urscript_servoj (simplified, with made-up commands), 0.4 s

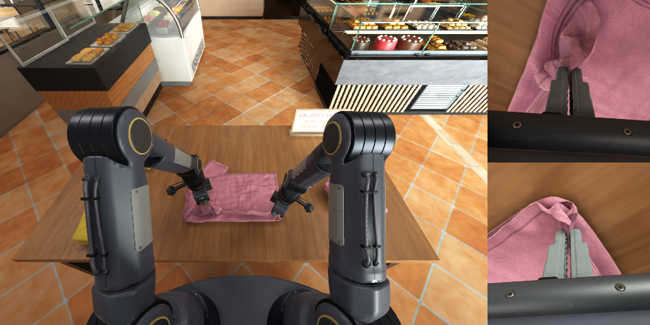R joints -17 52 -20 110 19 22 103, 432 -129 846, 0 19 -98, -89 45 8, 3. L joints -18 46 -21 105 1 32 114, 458 155 893, 0 -10 -100, 93 38 -4, 2. Torso joints 582. Base. Head 0 49. Camera 52 0 1593, 66 0 -75, 0 -100 0
right: servoj([-0.2924, 0.9062, -0.3555, 1.9129, 0.3399, 0.3772, 1.7953])
right: rq_move(247)
left: servoj([-0.3221, 0.8039, -0.3687, 1.8324, 0.0215, 0.5517, 1.9969])
left: rq_move(249)
set_torso([0.582])
set_base([0.000, 0.000, 0.0000])
set_head([0.0000, 0.8500])

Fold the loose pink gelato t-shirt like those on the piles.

right: servoj([-0.2448, 0.9213, -0.3485, 1.8723, 0.4415, 0.4175, 1.8883])
right: rq_move(249)
left: servoj([-0.2567, 0.8803, -0.3515, 1.7166, 0.1125, 0.6079, 2.0601])
left: rq_move(250)
set_base([0.000, 0.000, 0.0001])
set_head([0.0025, 0.8498])
